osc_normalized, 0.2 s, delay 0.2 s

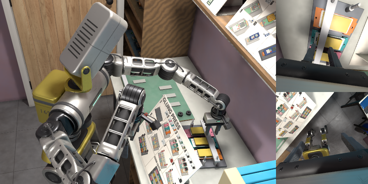R 307 -150 419, 0 0 -100, 0 -100 0, 110. L 595 289 106, 0 0 -100, -91 -41 0, 37. Base. Camera 492 -769 1211, -20 72 -66, 95 31 5

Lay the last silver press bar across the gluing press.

[0.000, 0.000, 0.000, 0.000, 0.000, 0.000, -1.00, -0.207, 0.109, 0.245, -0.004, 0.001, 0.007, 0.31, 0.000, 0.000, 0.000]
